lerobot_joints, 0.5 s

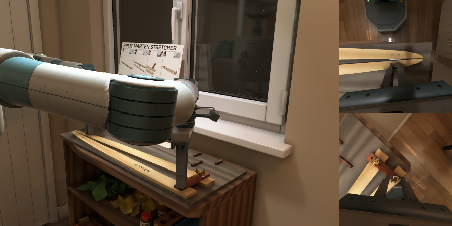R joints 74 81 -81 117 -95 85 92, 462 -487 51, 0 0 -100, -83 -56 0, 39. L joints 82 33 -90 116 -98 89 -90, 517 113 41, 0 0 -100, -12 99 0, 12. Torso joints 711. Base. Camera -118 -1000 453, 69 68 -25, 70 -71 1
{"right_j1.pos": 73.6, "right_j2.pos": 80.9, "right_j3.pos": -80.6, "right_j4.pos": 116.8, "right_j5.pos": -95.4, "right_j6.pos": 84.9, "right_j7.pos": 92.1, "right_grip.pos": 30, "left_j1.pos": 81.9, "left_j2.pos": 32.9, "left_j3.pos": -90.4, "left_j4.pos": 116.5, "left_j5.pos": -98.5, "left_j6.pos": 88.7, "left_j7.pos": -89.5, "left_grip.pos": 9, "t1.pos": 711.3, "forward.pos": 0.0, "left.pos": 0.0, "turn_left.pos": 0.0}

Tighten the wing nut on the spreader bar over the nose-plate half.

{"right_j1.pos": 73.6, "right_j2.pos": 80.8, "right_j3.pos": -80.5, "right_j4.pos": 116.8, "right_j5.pos": -95.5, "right_j6.pos": 85.0, "right_j7.pos": 19.1, "right_grip.pos": 30, "left_j1.pos": 81.9, "left_j2.pos": 32.8, "left_j3.pos": -90.4, "left_j4.pos": 116.5, "left_j5.pos": -98.4, "left_j6.pos": 88.8, "left_j7.pos": -89.4, "left_grip.pos": 0, "t1.pos": 711.5, "forward.pos": 0.0, "left.pos": -0.1, "turn_left.pos": 0.0}
